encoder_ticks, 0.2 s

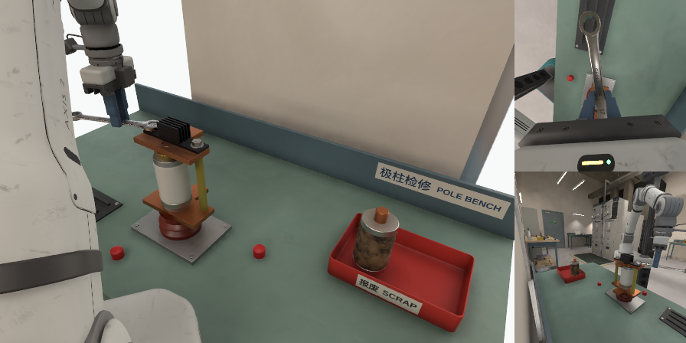R joints -87 38 81 0 63 -60, 88 612 262, -1 -2 -100, 54 84 -2, 18. Torso joints 526. Base. Camera 162 -135 594, 25 79 -56, 95 -30 0
1056,2481,2964,2052,2763,1363,18,526,0,0,2048

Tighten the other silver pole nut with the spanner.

1066,2502,2925,2045,2770,1481,0,526,0,0,2048
